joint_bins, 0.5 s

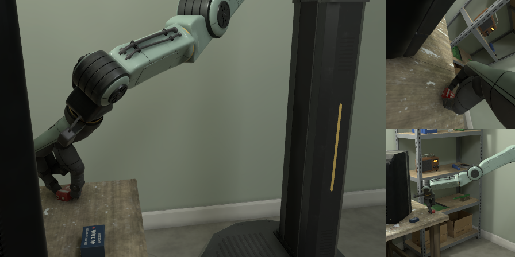R joints -48 56 25 -38 -87 82, 630 414 770, -11 -17 -98, 83 -56 0, 11, tips 20 34 148, 21 76 150, 8 52 84, -13 48 74. Torso joints 574. Camera 522 1159 1106, -18 -94 -29, -98 19 0

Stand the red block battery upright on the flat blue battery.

129 117 162 131 115 116 0 128 129 128 128 127 127 128 128 124 128 129 124 128
